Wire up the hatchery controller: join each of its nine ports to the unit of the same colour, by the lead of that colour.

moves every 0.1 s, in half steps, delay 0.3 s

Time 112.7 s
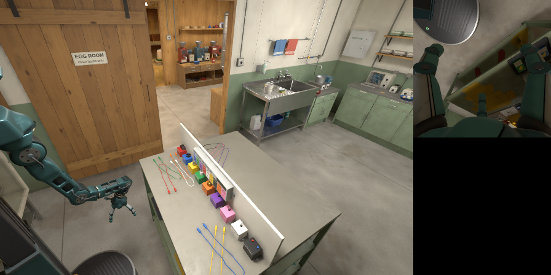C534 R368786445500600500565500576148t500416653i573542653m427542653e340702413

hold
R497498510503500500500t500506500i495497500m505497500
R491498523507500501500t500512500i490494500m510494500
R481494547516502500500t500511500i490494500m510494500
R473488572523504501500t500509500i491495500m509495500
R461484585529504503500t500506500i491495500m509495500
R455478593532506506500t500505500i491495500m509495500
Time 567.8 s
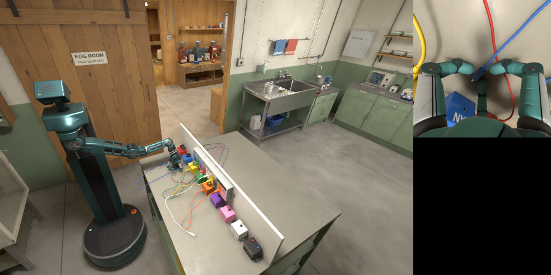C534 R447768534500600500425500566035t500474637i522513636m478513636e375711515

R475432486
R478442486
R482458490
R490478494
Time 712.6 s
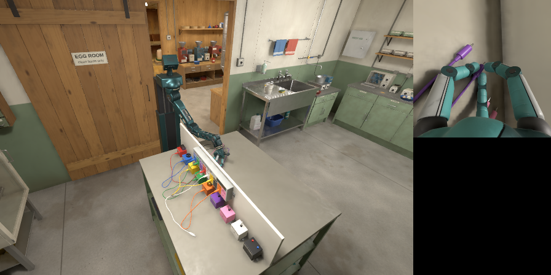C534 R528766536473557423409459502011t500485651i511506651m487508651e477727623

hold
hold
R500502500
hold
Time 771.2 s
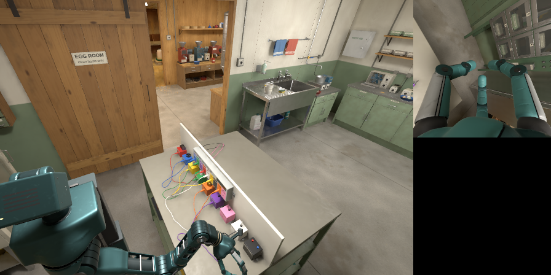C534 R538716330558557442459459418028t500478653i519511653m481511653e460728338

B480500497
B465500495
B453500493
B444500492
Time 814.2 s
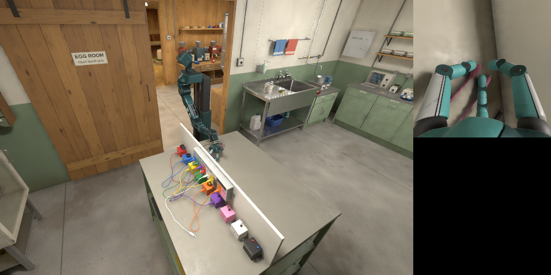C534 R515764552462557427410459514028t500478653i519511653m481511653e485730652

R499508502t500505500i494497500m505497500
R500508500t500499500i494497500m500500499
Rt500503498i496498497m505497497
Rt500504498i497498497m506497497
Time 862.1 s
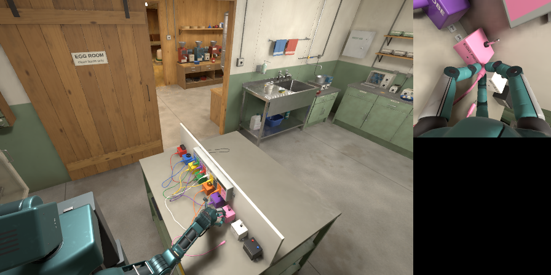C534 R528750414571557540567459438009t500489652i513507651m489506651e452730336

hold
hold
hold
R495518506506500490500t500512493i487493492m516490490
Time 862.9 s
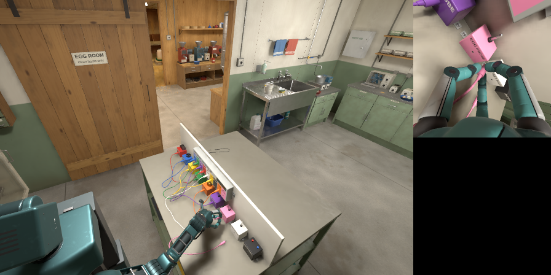C534 R523752412574553541565458437008t500490651i513507651m489506651e447735332

R490538512510500479500t500523484i472484478m530481474
R493522505506500487500m530481474
R496506502t500523485i472485478m530481474
hold
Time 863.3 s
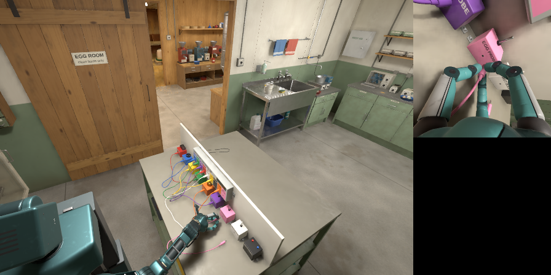C534 R521761416582536545557453432007t500491651i512507651m489506651e440740329

R500500500
hold
hold
hold
hold
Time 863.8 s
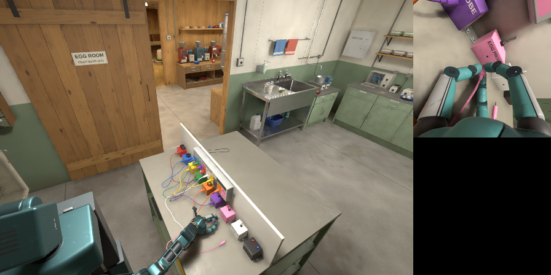C534 R520763417583532545555452432007t500491650i512507651m489506651e439741328

R503500503500498500500
R506502505
R512502508501498498500
R516502509503498497500t499522485i472485478m530481474
R515502510t499522485i472485478m530481474
R515502510501498498500t499522485i472485478m530481474
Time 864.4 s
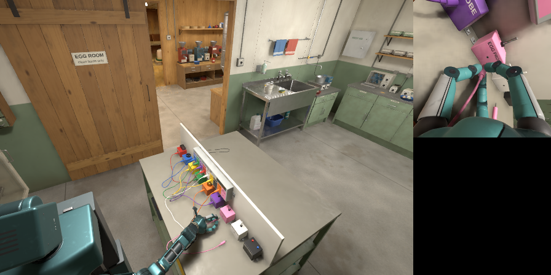C534 R521763417583531546556452432007t500491650i512507651m489506651e440740329

R512502508t499522485i472485478m530481474
R512500505t499522486i472485478m530481474
R510500506t499522486i472485478m530481474
R509500505t499522486i471485478m530481474
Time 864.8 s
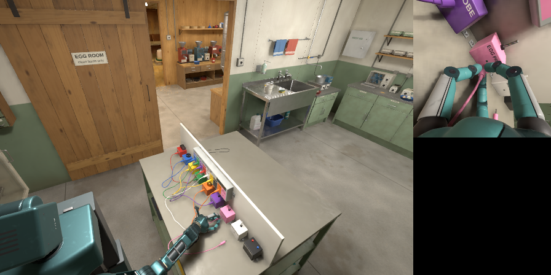C534 R524764420583530548556453432007t500491650i512507651m489506651e443738331

R507500504t499522486i471486478m530481474
R507500504t499525483i468484474m533479470
R507500504t499528480i466482470m536478465
Rt499528480i466482470m536478465
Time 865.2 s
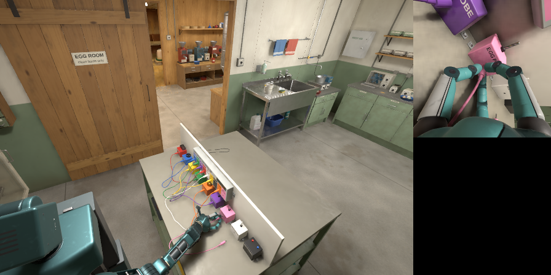C534 R526763420583529548556453432007t500491650i512507651m490506651e444737332

Rt499527480i466482470m536478465
Rt499527480i466482470m536478465
Rt499527481i465482470m536478466
R507502504501498496500t499527481i465482470m536478466
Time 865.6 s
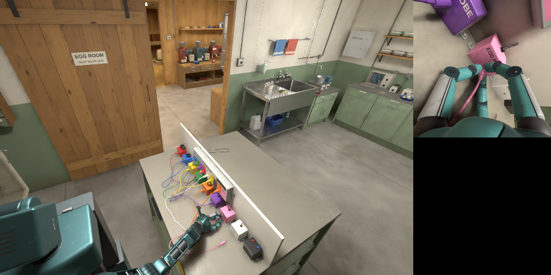C534 R526763421583529548556453432006t500491650i512507650m490506651e444737332

R510502503502498494500t499527481i465482470m536478465
R515502505501498496500t499527481i465482470m536478465
R516500506503498497500t499527481i466483470m536478465
R516500509503498497500t499527481i465483470m536478465
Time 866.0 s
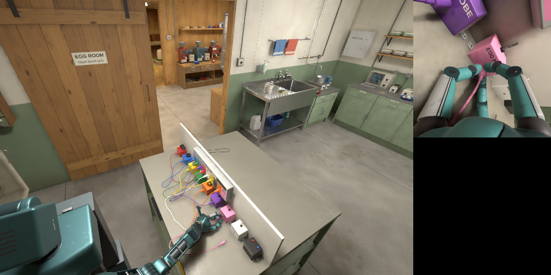C534 R526764421583528549556452432006t500491650i512507650m490506651e444737332

R519500508501498496500t499527481i466483470m536478465
R522500511501498496500t499527481i466483471m536478466
R528500513502498494500t499527481i466483471m535478466
R530500515t500528479i466480469m536479467
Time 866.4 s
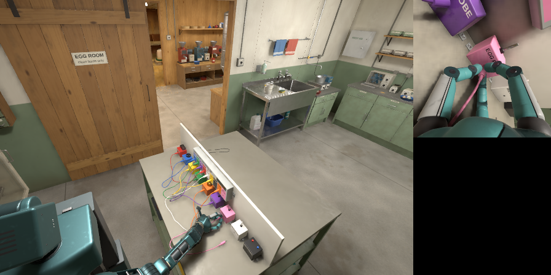C534 R527764421583525550556452432006t500491650i512507650m490506650e445736332

R526500512501498498500
hold
R524500512501500498500
hold
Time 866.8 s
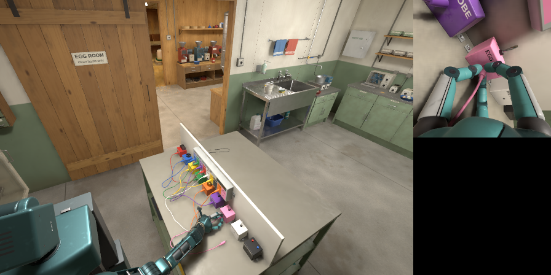C534 R529764422583522552555451433006t500492650i512507650m490506650e447735333

hold
hold
R518500507
R510500503
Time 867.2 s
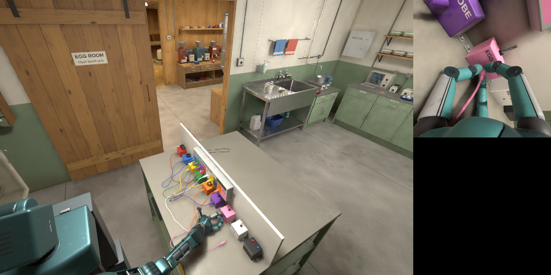C534 R529764422583521552555451433006t500492650i512507650m490506650e447735333

R506500502
R503500500t500521486i473484479m528484478
Rt500508496i490494494m511494494
Rt500499500i501500500m501500500
Rt500499500m499500500
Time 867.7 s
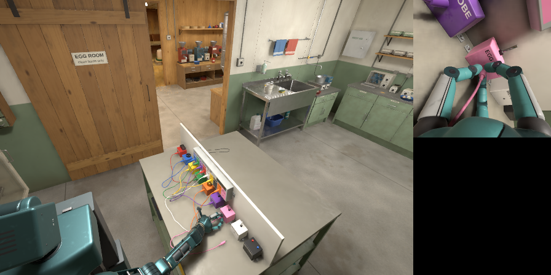C534 R529764422583521552555451433006t500492650i512507650m490506650e446736332

Rt500499500i501501500m499500500
Rt500499499m499501499
Rt500498499i502501499m498501499
Rt500498499i502501500
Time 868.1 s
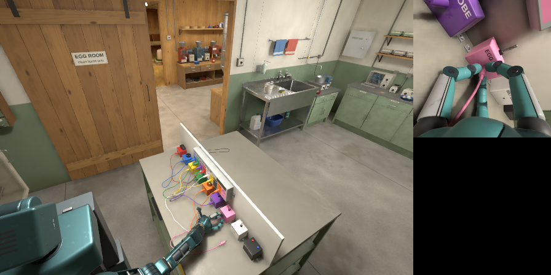C534 R529764422583521552555451433010t500489651i514508651m488507651e446736332

Ri502501500
R500500500
Ri502501501
hold
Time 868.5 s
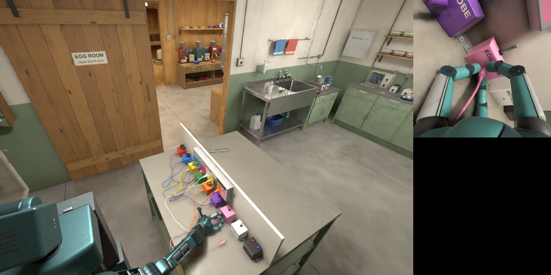C534 R529764422583521552555451433014t500487650i515508650m486508650e446736332

hold
Rt500495502i506504502m497502501
R498500499t500493502i508505503m496502502
R494498498t500493502i510505503m496502502
R493494496i509505503m497502501
R487490491t500498501i507504503m498501501
R478484486
R464480477i497498500
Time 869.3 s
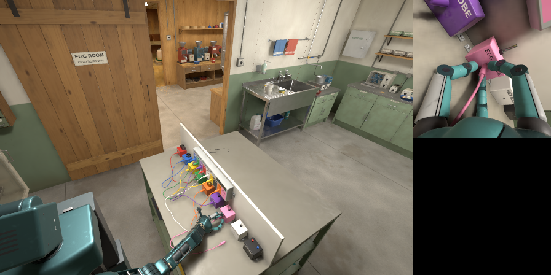C534 R528764421583521552555451433025t500480651i520511651m483510652e445736332

R452476473t500499500i494496498
R446476467499500502500
R445474466499500504500
R447470470495502509500i498499500
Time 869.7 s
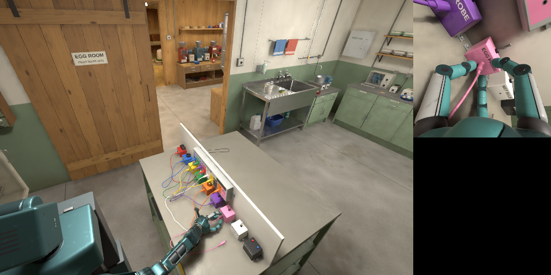C534 R523760418583521552555451433031t500478652i524514654m481511652e439742326

R448466474491504516500
R451462477487504521500
R456462478486504525500
R457462479485504527500
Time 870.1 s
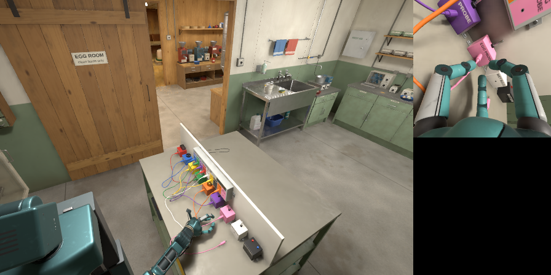C534 R512755411582525552557451433028t500477652i520512652m481511652e433745321

R461464475485506527500
R476476464486506522500
R496492452490504518500
R520514436494502510500
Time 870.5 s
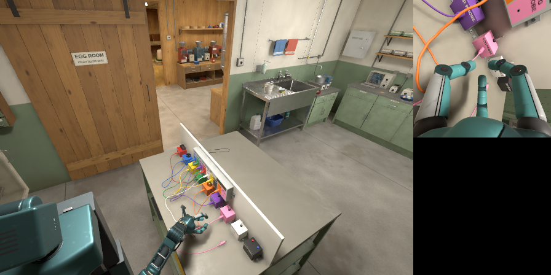C534 R501747405577546545564456437028t500477652i519511653m481511652e433744323

R539530420498502506500
R550540414
R551540415500502500500
R544536427
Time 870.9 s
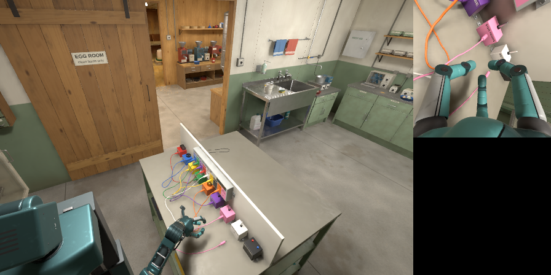C534 R502747394572557540567459438028t500477652i519511653m481511652e434745319

R534526445498502499500
R519516469
R506506490499502502500
hold
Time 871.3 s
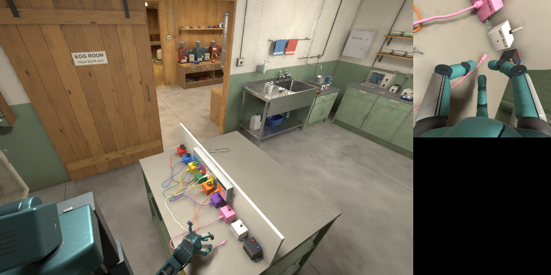C534 R512755377572557539566459437028t500477652i519511653m481511652e434747311

hold
hold
hold
R510502506
